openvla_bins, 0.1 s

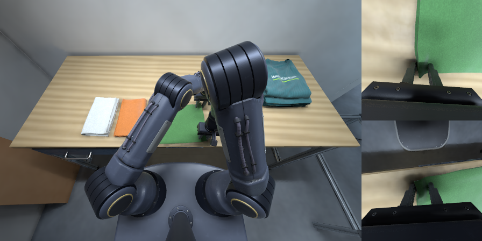R 122 89 732, -14 49 86, -99 -7 -13, 31. L 116 -90 834, -14 50 86, -99 -2 -15, 28. Base. Head 0 60. Camera 1495, 0 -50 -87

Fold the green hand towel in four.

127 128 128 128 126 130 62 127 128 128 128 126 129 44 128 128 128 128 128
